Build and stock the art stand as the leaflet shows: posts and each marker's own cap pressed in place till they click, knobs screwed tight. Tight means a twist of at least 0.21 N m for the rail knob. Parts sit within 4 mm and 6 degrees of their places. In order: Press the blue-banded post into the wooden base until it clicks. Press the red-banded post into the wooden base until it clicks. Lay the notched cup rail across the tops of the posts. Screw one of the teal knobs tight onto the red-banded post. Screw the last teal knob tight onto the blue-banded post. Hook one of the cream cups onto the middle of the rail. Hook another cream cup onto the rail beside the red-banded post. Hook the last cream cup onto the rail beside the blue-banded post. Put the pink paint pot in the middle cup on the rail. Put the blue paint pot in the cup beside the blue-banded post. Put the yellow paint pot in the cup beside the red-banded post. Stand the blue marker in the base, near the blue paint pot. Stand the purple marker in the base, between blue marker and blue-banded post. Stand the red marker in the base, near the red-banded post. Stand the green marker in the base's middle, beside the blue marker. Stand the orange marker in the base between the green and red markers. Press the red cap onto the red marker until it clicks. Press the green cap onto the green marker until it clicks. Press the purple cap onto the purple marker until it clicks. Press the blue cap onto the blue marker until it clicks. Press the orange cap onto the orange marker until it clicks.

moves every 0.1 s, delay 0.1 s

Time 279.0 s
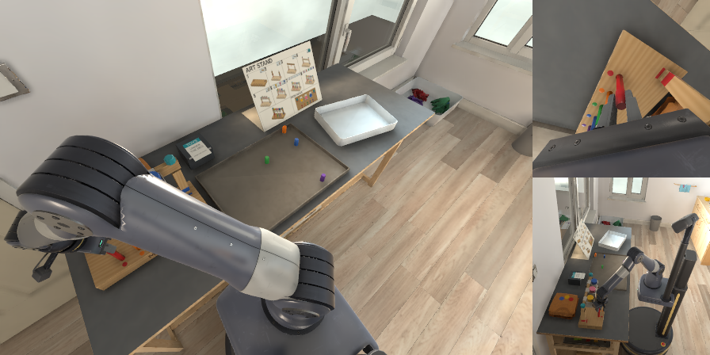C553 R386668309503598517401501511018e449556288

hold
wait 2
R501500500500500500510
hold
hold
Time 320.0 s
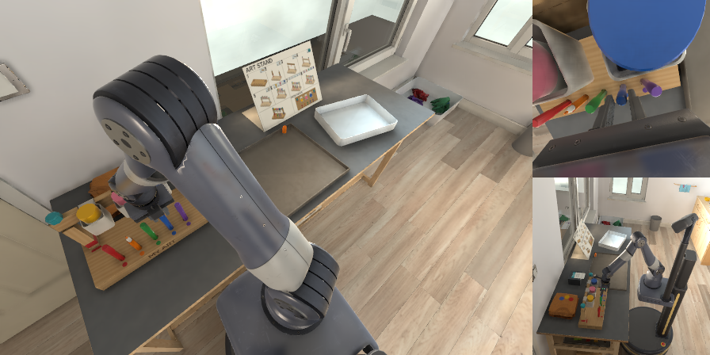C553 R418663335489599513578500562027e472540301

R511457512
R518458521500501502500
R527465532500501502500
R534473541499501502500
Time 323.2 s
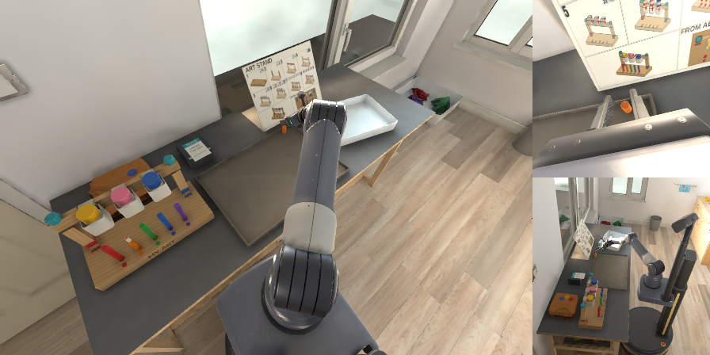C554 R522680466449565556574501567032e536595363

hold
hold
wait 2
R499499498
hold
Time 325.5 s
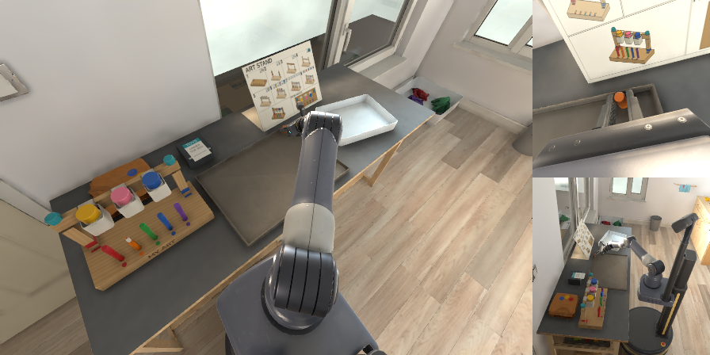C554 R521692466449565557575500567019e536604365

hold
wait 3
R500489499
R499479497
R496471492
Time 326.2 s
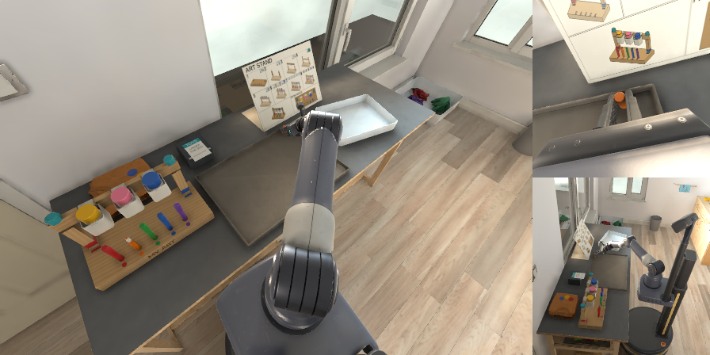C554 R521691466449565557575500566018e536603365

R491469485499500500500
R485469476497499499500
R480473468495499498500
R476476461494500498500
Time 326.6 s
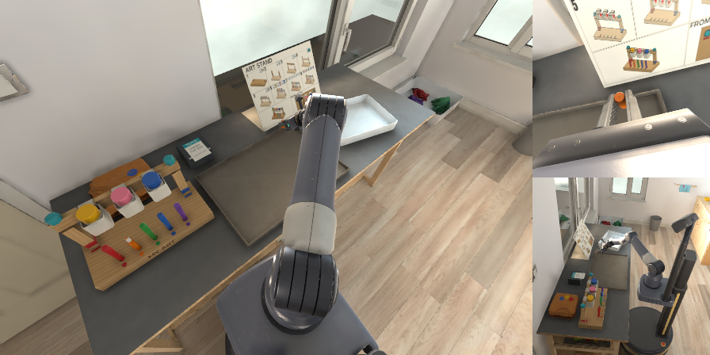C554 R518679460449566556575501567018e534587362

R473479455493500497500
R471481450492499495500
R469483448491499494500
R467485446492500493500
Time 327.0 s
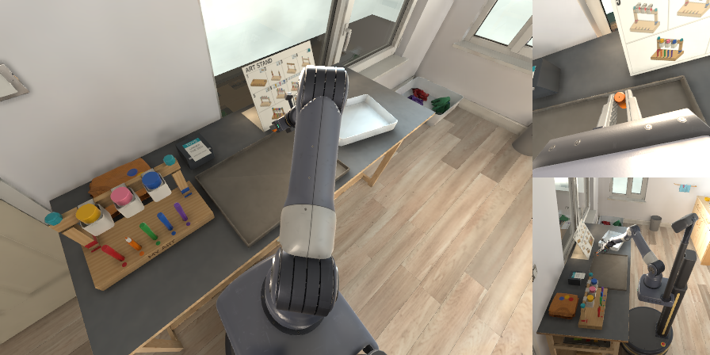C554 R506669442453573549575504566018e526566353

R466486445493500492500
R466488445494499492500
R466489445495499492500
R466490446498499492500
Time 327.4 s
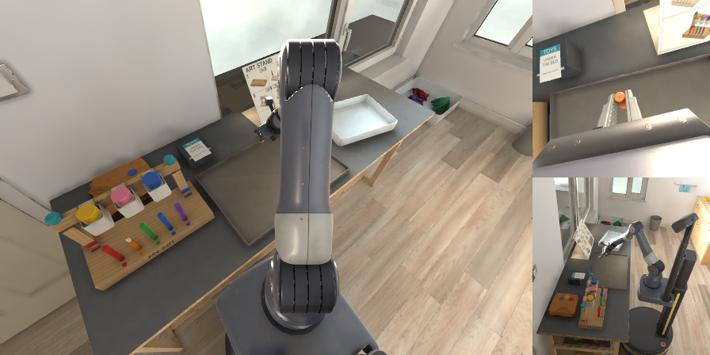C554 R492663419461583541575502566018e515550340

R466490447499498493500
R465491448501498494500
R464492448502497494500
R464493448504497496500
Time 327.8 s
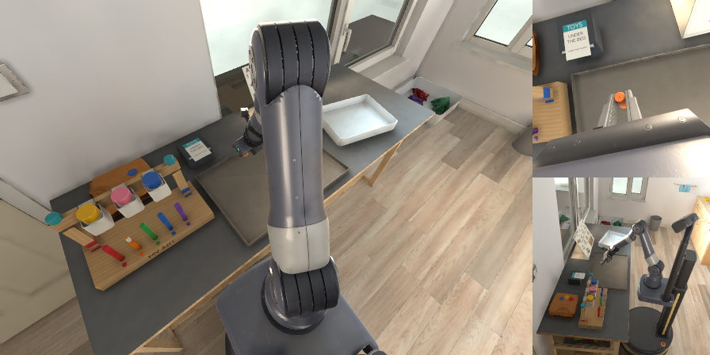C554 R477659396470587539573495568018e506539324

R464493449505496498500
R463493449506495500500
R462493451506494501500
R469494462504495502500
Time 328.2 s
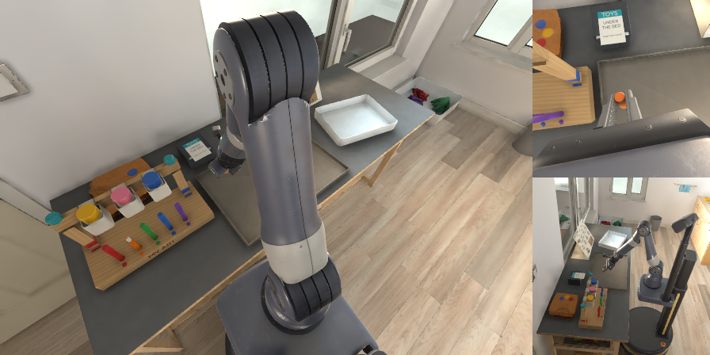C553 R461656374471585545569486571018e498533310

R476495471503495503500
R479496476502495504500
R480496477502495505500
R473496468503493506500
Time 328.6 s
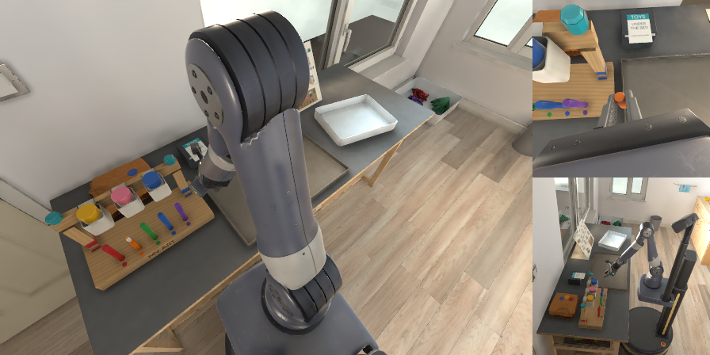C553 R449654360465581547564484575018e495531303

R462495457503490508500
R456496451502489510500
R454497450500488511500
R453498450499488510500
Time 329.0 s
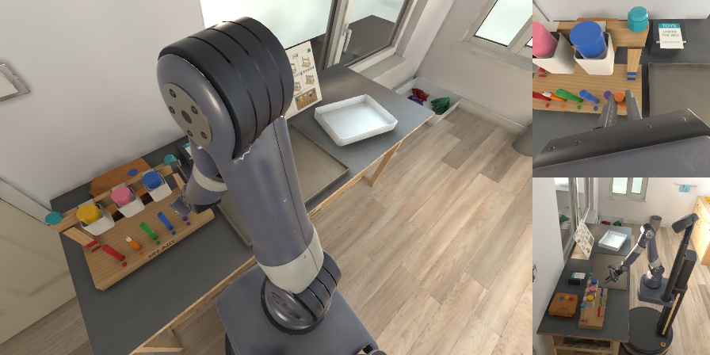C553 R434653343451574545556487582018e490531297

R452499451498488510500
R451501457497489509500
R451503463497491507500
R457506474498494505500
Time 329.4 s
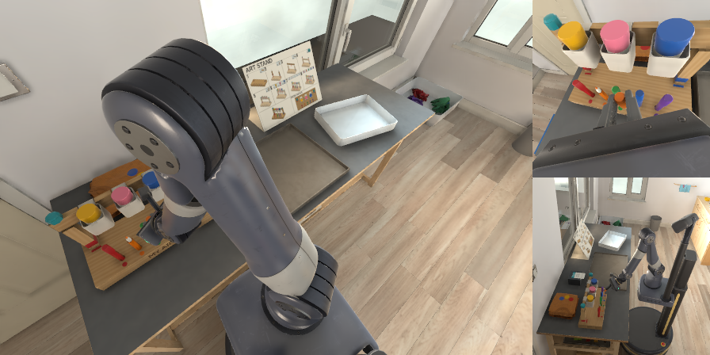C553 R413652323434567534542496591018e480534292

R463508487499497503500
R472508499499498501500
R482506505
R492503506
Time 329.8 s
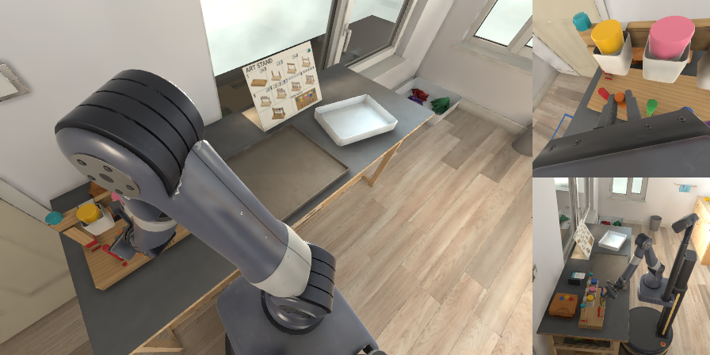C553 R397656316429565528537500593018e470539291

hold
R501500501
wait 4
R502500501
hold
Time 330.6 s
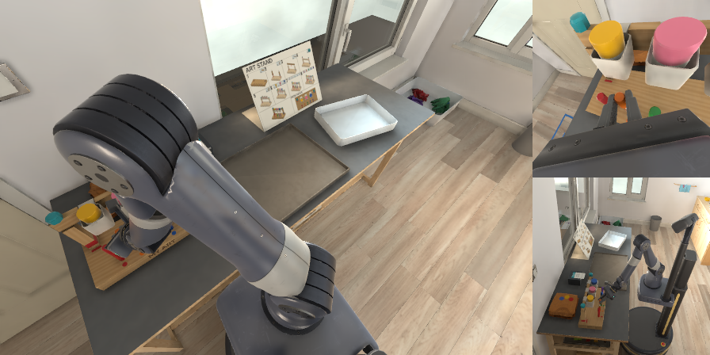C553 R395657317429565528536500593018e468540292

hold
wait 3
R501500501
R500502502
R500504502
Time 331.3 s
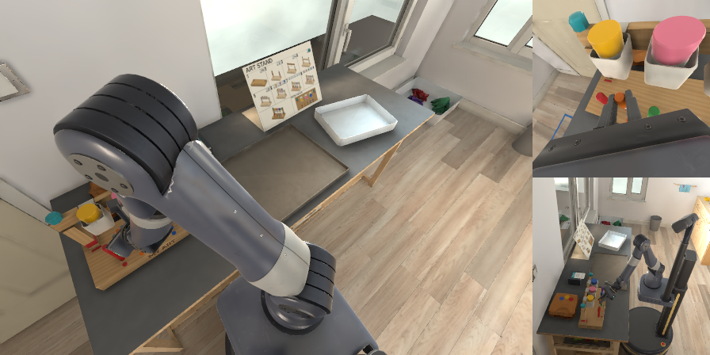C553 R395657318429565528536500593018e468540292

R500505501
R501505500
R501505500
R501505500
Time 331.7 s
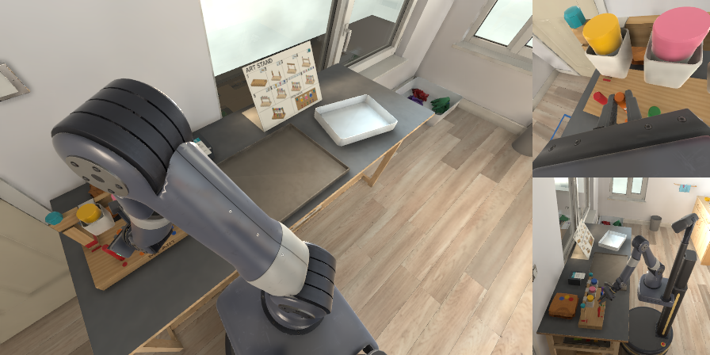C553 R395660318429565528536500593018e466542293

R501505500
R501505500
R501505500
R501505500
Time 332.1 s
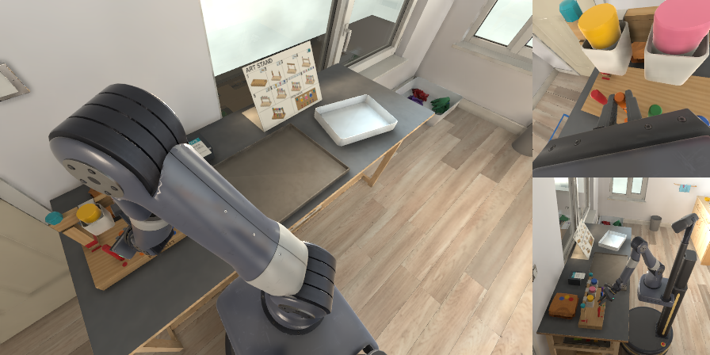C553 R395662318429565528536500593018e463544293

R501505500
R501505500
R501504500
R501503500
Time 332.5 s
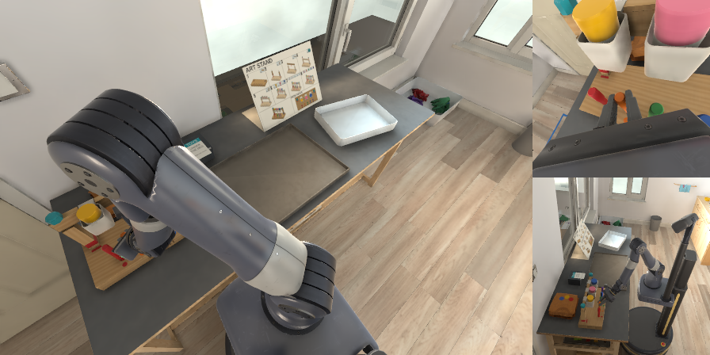C553 R395665318429565528536500593018e461545294

R501502500
R502503500
R502503500
R502504501
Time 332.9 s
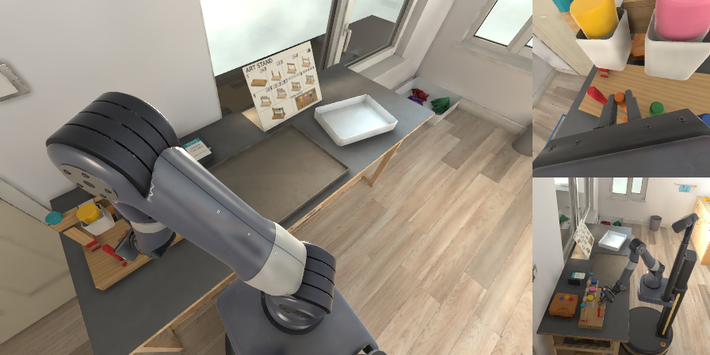C553 R395666318429564528536500593018e460546294

R501506501
R502507500
R501500500500500500500
hold
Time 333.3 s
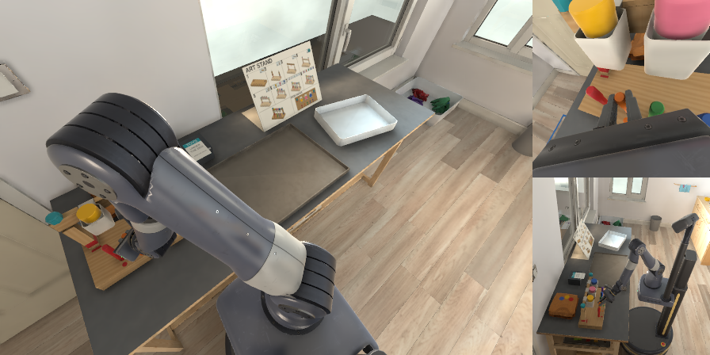C553 R395666318428564528536500593018e459547295

R500500501
hold
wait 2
R501500500500500500510
R501500500500500499500
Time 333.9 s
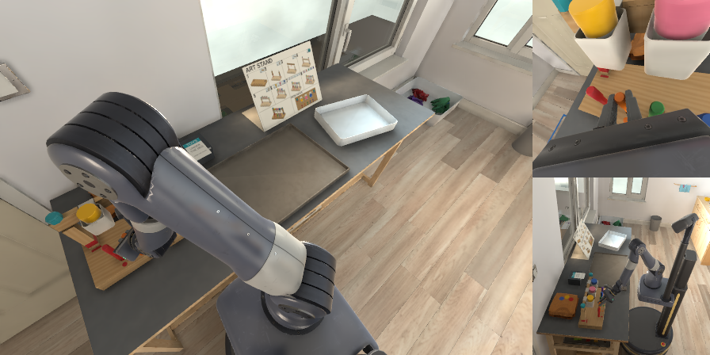C553 R395666318428564528536500593018e460547294

hold
hold
hold
R505496499
R511490497500500501500
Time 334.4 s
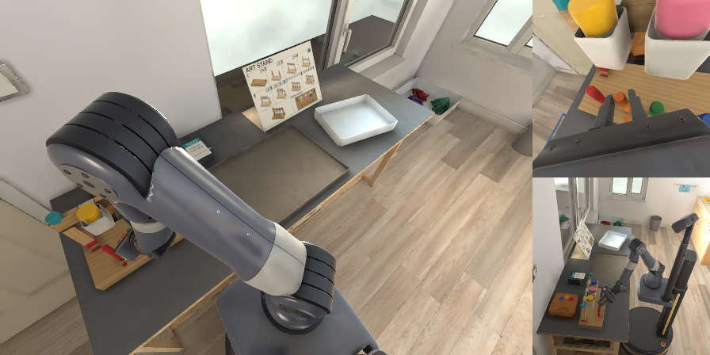C553 R395666318429565528536500593028e460547294

R518484493
R523482489500499500540
R527482480499497498540
R532483470498494495540
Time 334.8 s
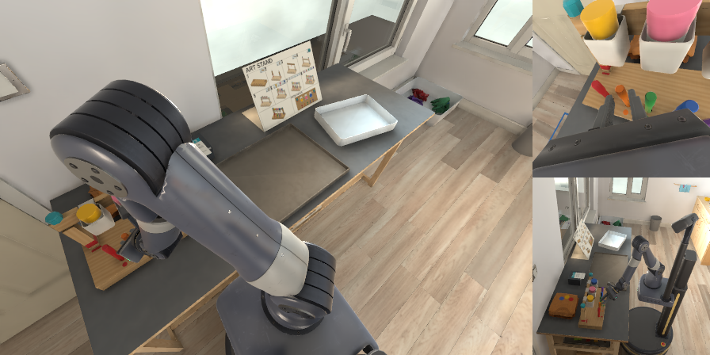C553 R401660315429564527536500593028e467541292

R534485464497492493540
R534486462497491492540
R530489465498492493540
R525491471498493495540
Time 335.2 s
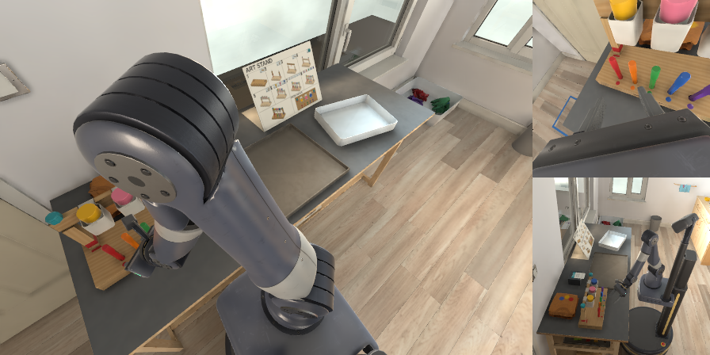C553 R415654301432571518526501597064e482532284

R518493479498495497537
R511494487
R506497494499499499500
hold
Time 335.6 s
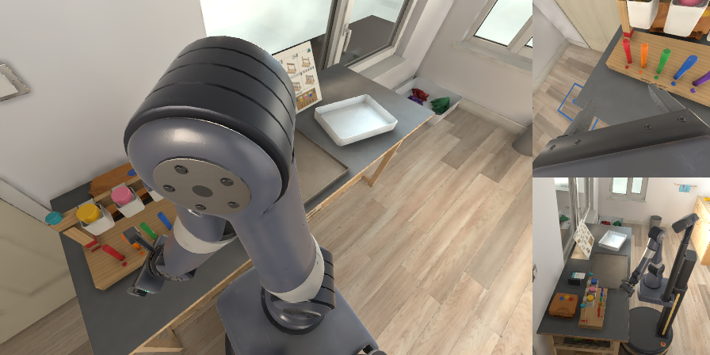C553 R423650291435575512519501598100e493528280

hold
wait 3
R500499500
hold
R500500500
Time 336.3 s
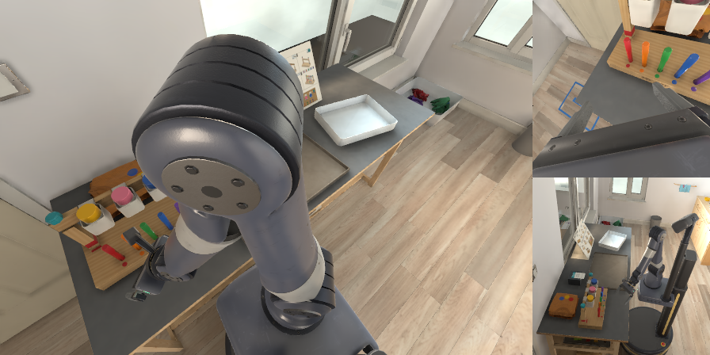C553 R423650291435575511519502598110e494528280

hold
hold
hold
hold
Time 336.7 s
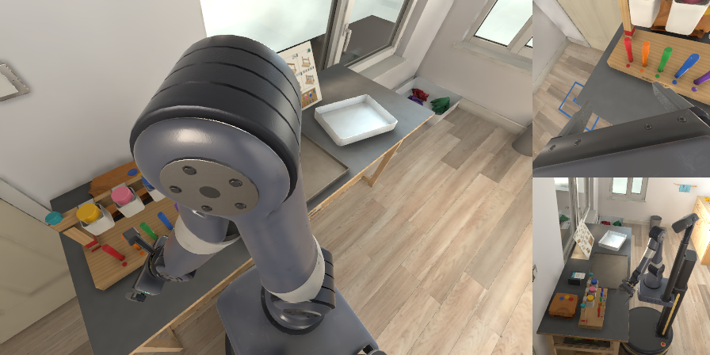C553 R423650290435575511519502598110e493528280

hold
hold
hold
hold
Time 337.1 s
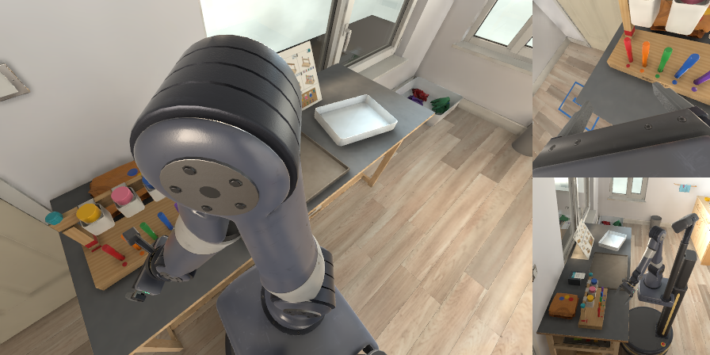C553 R423650290435575511519502598110e493528280

hold
hold
hold
hold
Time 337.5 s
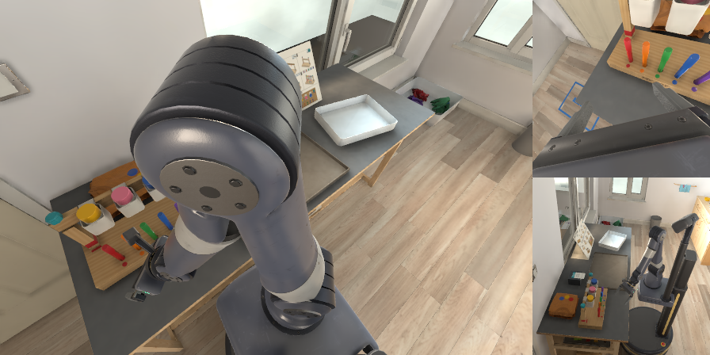C553 R423650290435575511519502598110e493528280

done
